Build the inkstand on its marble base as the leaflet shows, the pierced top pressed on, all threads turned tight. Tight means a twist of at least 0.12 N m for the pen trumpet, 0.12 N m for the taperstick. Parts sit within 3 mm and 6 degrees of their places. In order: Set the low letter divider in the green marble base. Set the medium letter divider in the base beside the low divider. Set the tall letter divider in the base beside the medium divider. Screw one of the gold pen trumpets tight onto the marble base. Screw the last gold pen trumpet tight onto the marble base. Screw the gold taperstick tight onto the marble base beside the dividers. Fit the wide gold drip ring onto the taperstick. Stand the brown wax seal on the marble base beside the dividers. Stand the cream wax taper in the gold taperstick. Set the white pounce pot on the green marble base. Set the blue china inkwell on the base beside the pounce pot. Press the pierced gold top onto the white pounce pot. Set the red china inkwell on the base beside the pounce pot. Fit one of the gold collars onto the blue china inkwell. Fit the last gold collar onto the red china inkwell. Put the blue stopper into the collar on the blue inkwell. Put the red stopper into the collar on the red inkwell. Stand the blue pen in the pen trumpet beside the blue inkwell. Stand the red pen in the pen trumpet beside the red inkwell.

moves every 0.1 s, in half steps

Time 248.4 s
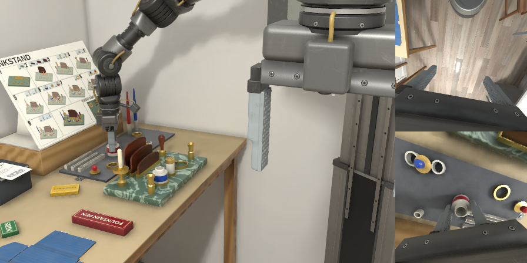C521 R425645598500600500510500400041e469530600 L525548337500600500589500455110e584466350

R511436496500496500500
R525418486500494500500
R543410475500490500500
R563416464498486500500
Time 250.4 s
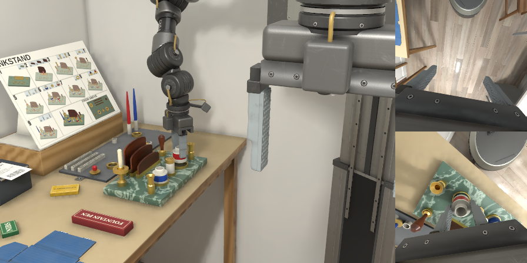C521 R482638566500600500543500410041e477523610 L525548337500600500589500455110e584466350

hold
R500508498
R498518498
R498524500
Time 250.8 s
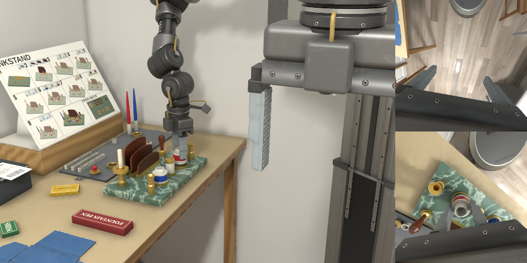C521 R482640565500600500543500410041e476524610 L525548337500600500589501455110e584466350

R500520502
hold
hold
hold
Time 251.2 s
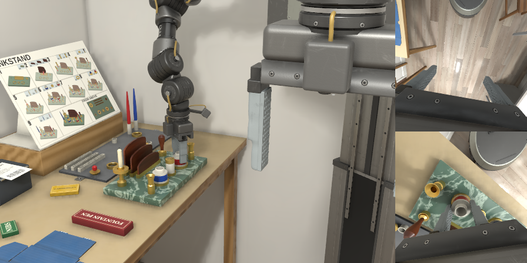C521 R482642566500600500543500410041e476526609 L525548337500600500589501455110e584466350

R500500500500500500510
R500500500500500500509
hold
hold
R500498500
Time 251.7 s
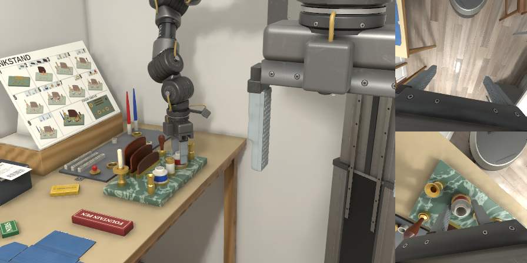C521 R482642566500600500543500410050e476526609 L525548337500600500589501455110e584466350

R500486500
R496468499
R484442501
R467424504500502500496
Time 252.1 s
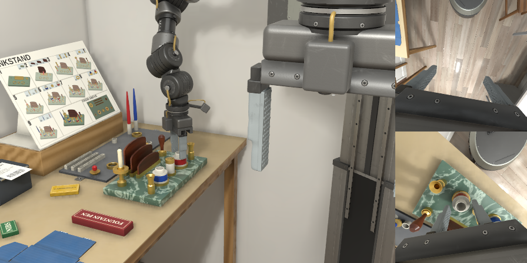C521 R481637566500600500543500410050e477522611 L525548337500600500589500455110e584466350

R442422508
R421430513500504500500
R404446516
R396460516500504500500
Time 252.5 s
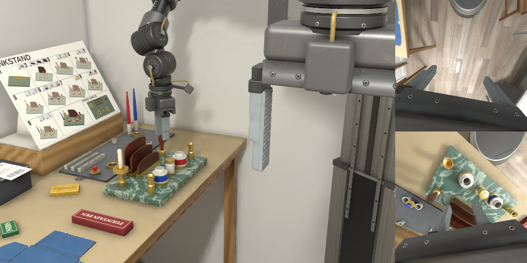C521 R467623568499600500541500409046e478513614 L525548336500600500589501455110e584466350

R390472515500504500500
R390482515500504500500
R390500515500504500500
R396522514500504500500
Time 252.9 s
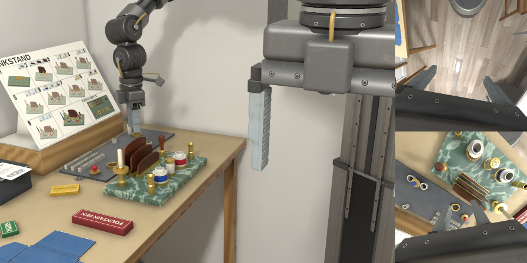C521 R446619571500600499539499408046e475514611 L525548337500600500589501455110e584466350

R409552513502504500500
R427576512502504500500e463550447
R452594508
R471594503500502502500
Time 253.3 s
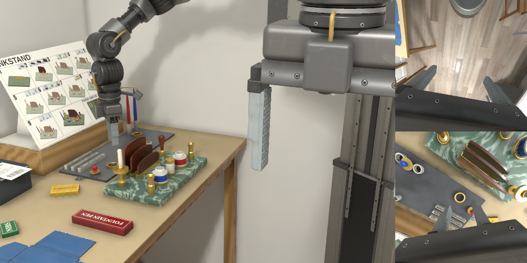C521 R430632572501600500536499407046e468523601 L525548337500600500589500455110e584466350

R489576502
R498552502
R502526502
R502510500
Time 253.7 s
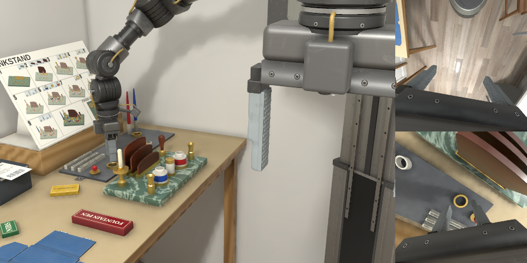C521 R429643573500600499536499407046e466531596 L525548337500600500589501455110e584466349

hold
hold
hold
R500516500
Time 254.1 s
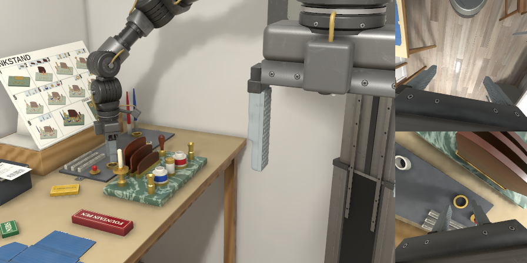C521 R429644573500600500536500407046e467531596 L525548336500600500589501455110e584466349

R500532500
R500538500
R500530502502502500500
R500518500
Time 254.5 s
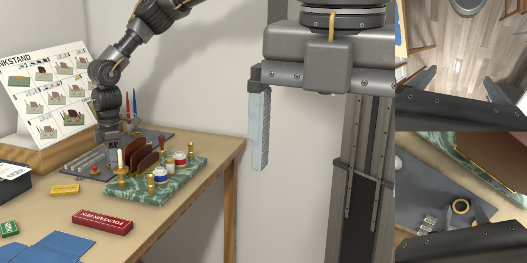C521 R429650573500600500535500406046e466535593 L525548337500600500589500455110e584466349

hold
hold
R502498500500500500486
hold
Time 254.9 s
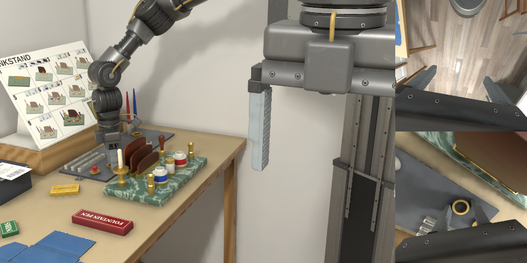C521 R429650573500600500535500406043e466536593 L525548337500600500589501455110e584466349

R500500500
hold
R500498500500500500493
R500486500
R500470500500498500500
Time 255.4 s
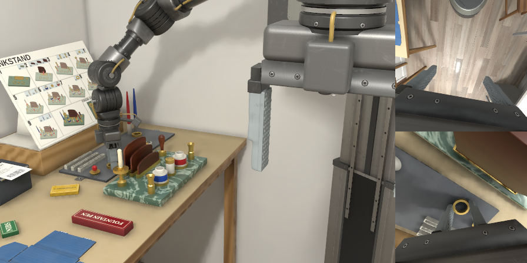C521 R429650573500600500535500406036e466535593 L525548337500600500589500455110e584466349

R503442496500490500504
R507416493500482500500
R515400486498472500500
R526398478498464500500
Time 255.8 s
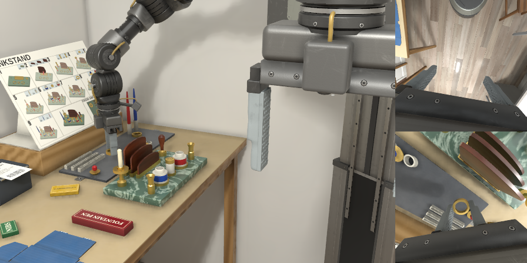C521 R430638572500600500542501409036e468526600 L525548337500600500589500455110e584466349

R541410464500460500500
R555424451500458498500
R568450439500458498500
R577474432500458498500e494492497
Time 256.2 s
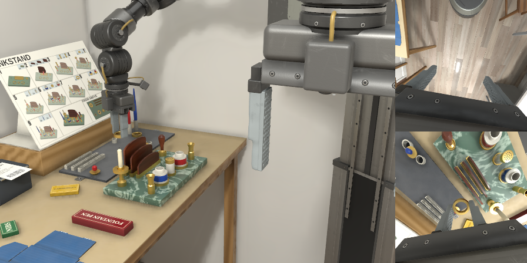C521 R440620563500600500568500426036e470518605 L525548337500600500589500455110e584466349

R582498427500458500500
R584514425500460498500
R582522425500460498500
R579526429500460498500
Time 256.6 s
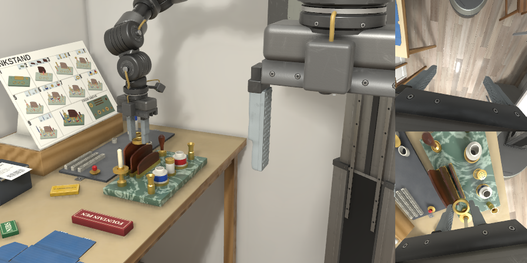C521 R456622549500600500585500448036e467522600 L525548337500600500589501455110e584466350

R574536434500464500500
R565548442498472500500
R543550461498482500500
R519544483
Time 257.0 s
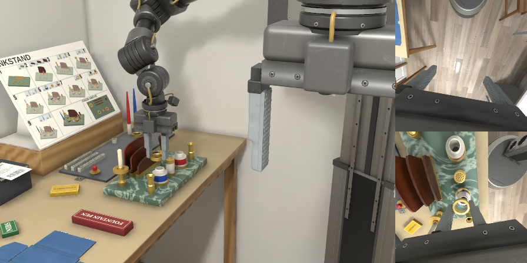C521 R469630538500600500594500466036e464532592 L525548336500600500589501455110e584466350

R505526497
hold
R500500500
hold
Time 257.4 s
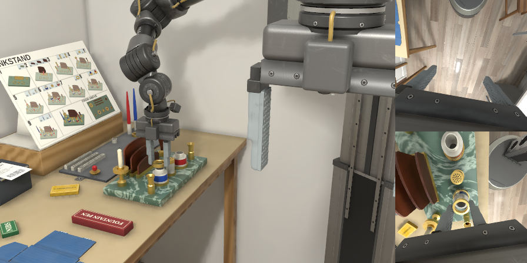C521 R469633537500600500594500466036e464534591 L525548337500600500589500455110e584466350

hold
hold
R500506500
R500514500
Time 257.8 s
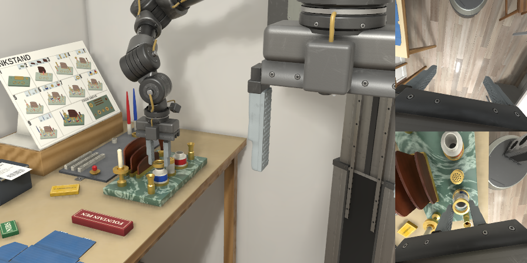C521 R469634537500600500594500466036e464534591 L525548336500600500589501455110e584466350

R502520502
R502520502
R500518500
R500514500
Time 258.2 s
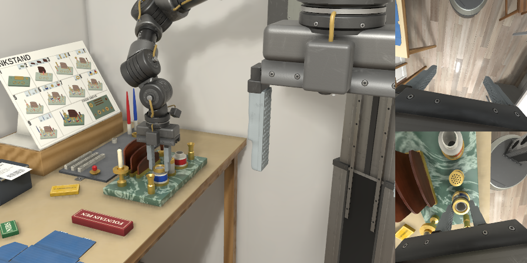C521 R469637537500600500594500466036e465536590 L525548337500600500589501455110e584466350

hold
hold
R500500500
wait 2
R500500500502500500510
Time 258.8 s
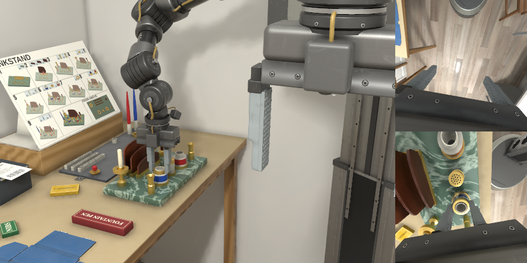C521 R469638537500600500594500466036e465536590 L525548336500600500589501455110e584466350

hold
hold
hold
R500492500
R500476500
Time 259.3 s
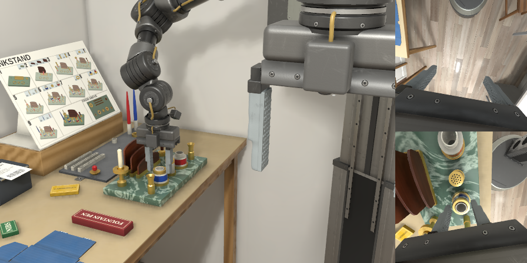C521 R469638537500600501594500466046e464536590 L525548336500600500589501455110e584466350

R498450510498504500500e497464518
R494424523498508502500e502444535
R487418551498516502500
R480432578497524504500
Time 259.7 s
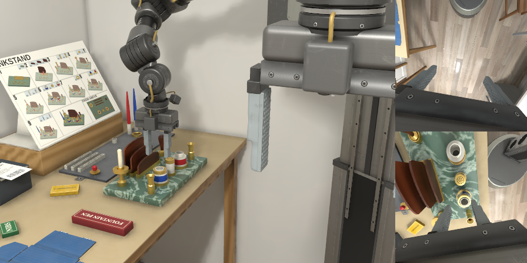C521 R468626542499600499592501461046e465527596 L525548336500600500589500455110e584466350

R472458601497530504500
R470482613495532503500
R468502616495532503500
R466514614495532505500
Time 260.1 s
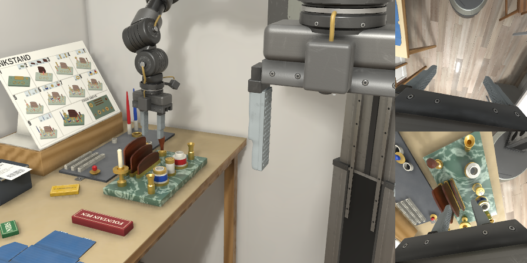C521 R462621562496600497582501443046e476514612 L525548337500600500589501455110e584466350

R466520612497534506500
R468524612497534506500
R468526612495532505500
R468526614495532505500
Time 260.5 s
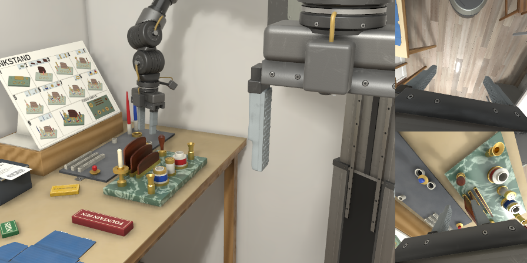C521 R456625584492600496567502426046e483507619 L525548336500600500589501455110e584466350

R468526612495532505500
R468526612497534506500
R468526612497534506500
R470526615497534506500
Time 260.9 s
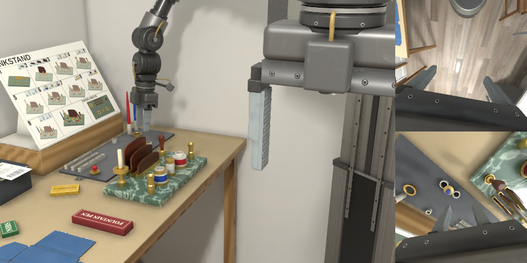C521 R449631606488599495549502413046e485506620 L525548337500600500589501455110e584466350

R468526612497532506500
R468528612497532506500
R469526610497528504500
R471526607497522504500
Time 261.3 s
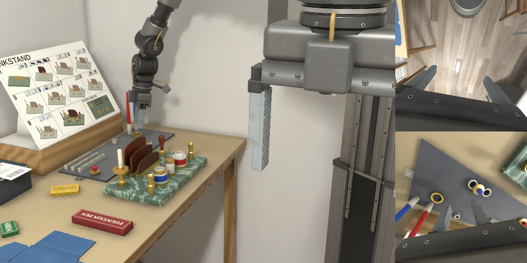C521 R443636628485599496529500404046e483512618 L525548337500600500589501455110e584466350

R476522591500514502500
R482516566500508502500
R489508539
R497502518
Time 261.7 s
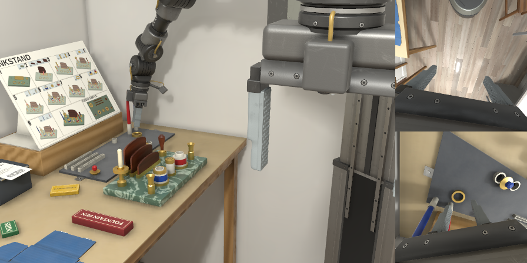C521 R439639642483599496523499403046e482521616 L525548337500600500589501455110e584466350

hold
hold
R500500500
R500502502
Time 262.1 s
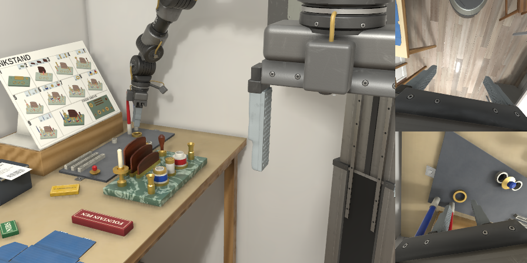C521 R439639643483598496523500403046e482522616 L525548336500600500589501455110e584466350

R500514502
R500526502
R500542500
R500548500
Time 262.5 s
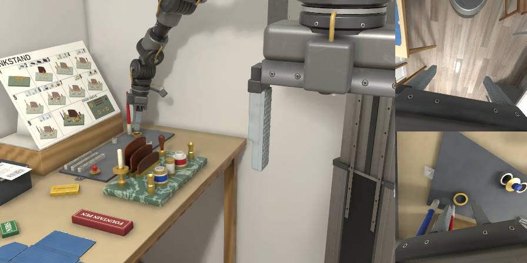C521 R439644643483598496523500403046e482527614 L525548337500600500589501455110e584466350

R502542498
R502528500
hold
hold
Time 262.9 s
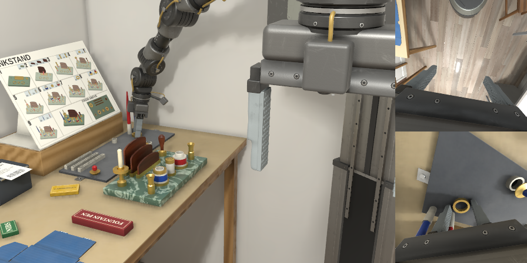C521 R439650643483598496523500403046e483535611 L525548337500600500589500455110e584466350

hold
R500500500500500500486
hold
hold
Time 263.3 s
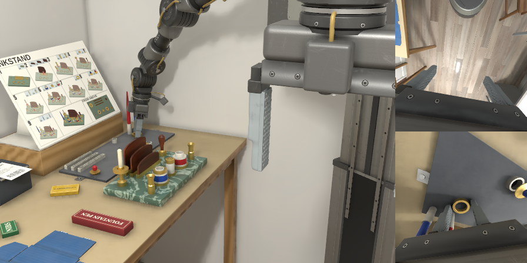C521 R439650643483598496523500403038e483536611 L525548337500600500589501455110e584466350

hold
hold
R500498500500500500493
R500490498
R500476498e489466506
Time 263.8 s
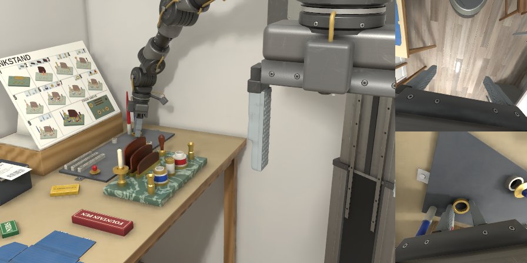C521 R439649643483598496523500403037e483535611 L525548337500600500589500455110e584466350

R507458485
R521438461500498500500
R538434432500496500500
R553444408500494500500
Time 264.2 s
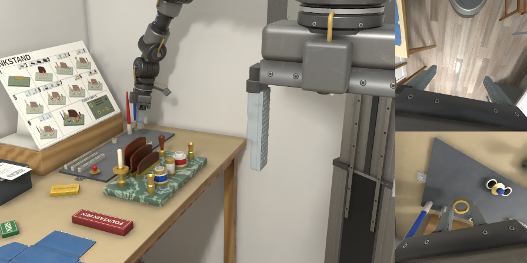C521 R444638634483598496524501403037e482517617 L525548337500600500589500455110e584466350

R559458395498492500500 L502500498500498500500
R560464391498492500500
R558468390498492498500
R558470390498492498500
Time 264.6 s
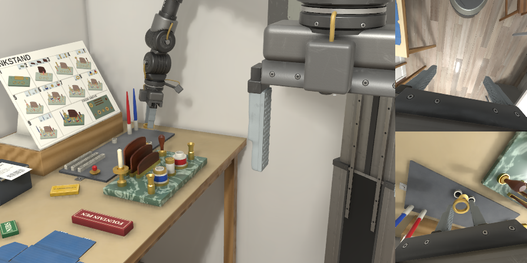C521 R455631614483598495529500404037e487504621 L525548336500600500590500456110e584466350

R560470391500492500500
R560468391500492500500
R560468391498492500500
R559468393498494500500
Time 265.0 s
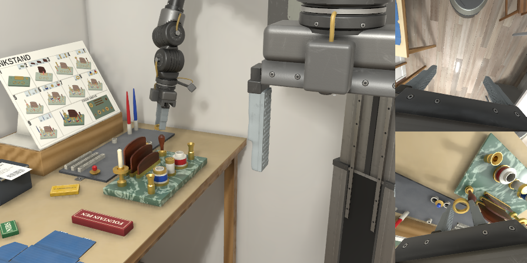C521 R466626595483598495533501406037e489500623 L525548336500600500590500456110e584466350

R560472391498494500500
R560480391500492498500
R554502398500492498500
R548534409500494500500
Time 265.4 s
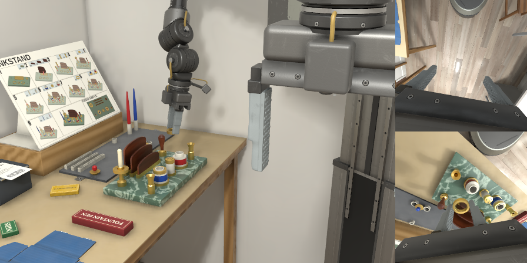C521 R478623572484598494538500408037e486504621 L525548336500600500590500456110e584466350

R536556435
R520558467
R506542489
R502520498
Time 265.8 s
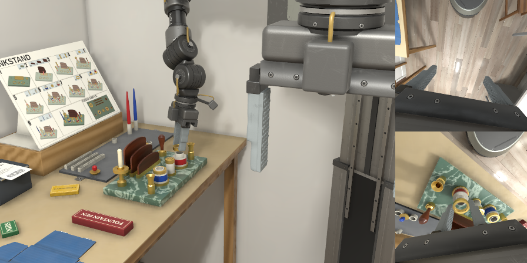C521 R482633565484598494539500408037e481517616 L525548336500600500590500456110e584466350

hold
hold
hold
R500506500
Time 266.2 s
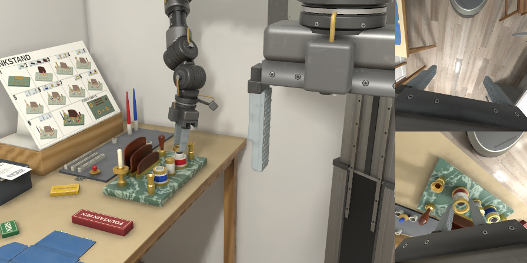C521 R482633566484598494539500408037e481518615 L525548336500600500590500456110e584466350

R500514500
R502520500500500498500
R502520500
R500518500
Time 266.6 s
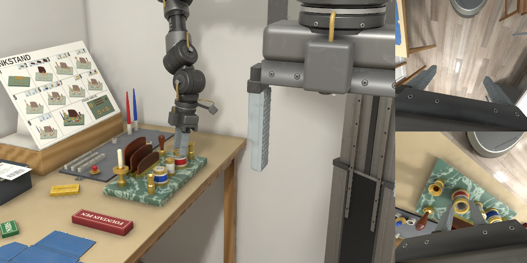C521 R482636566484599494539500408037e480520614 L525548337500600500590500456110e584466350

R500514500
hold
hold
R500500500
hold
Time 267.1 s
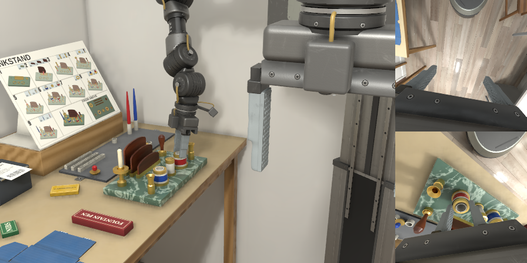C521 R482638566484599494539500408037e480522614 L525548336500600500590500456110e584466350

hold
R500500500500500500510
hold
hold
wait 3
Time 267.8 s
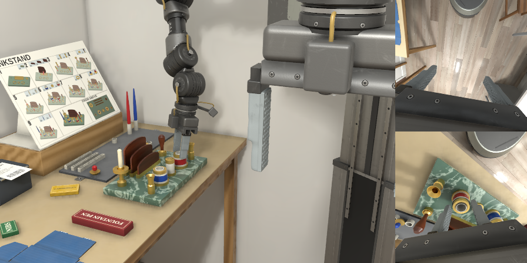C521 R482638566485599494539500408047e480522614 L525548336500600500590500456110e584466350

R500492500
R500478500
R492456511500496498500
R483436527503492494500
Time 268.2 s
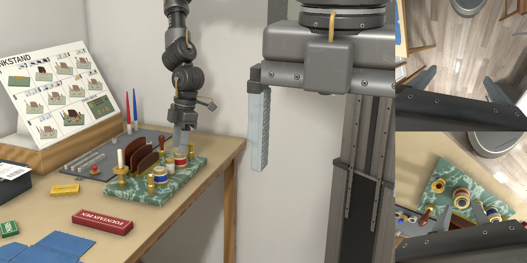C521 R481633567485599494540500409047e481518615 L525548336500600500590500456110e584466350

R467436551506488491476
R453454573508484487500
R442478589511482484500
R437500595511482484500
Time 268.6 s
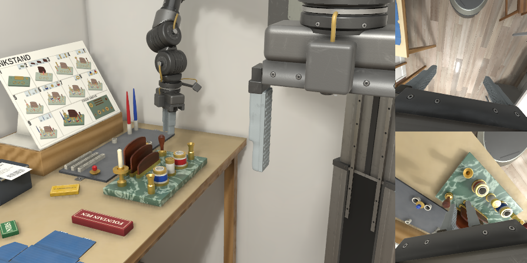C521 R472625581495600498550501413023e484506620 L525548336500600500590500456110e584466350

R437512597511482484500
R437518597511482484500
R437518595511482484500
R437518595511480484500
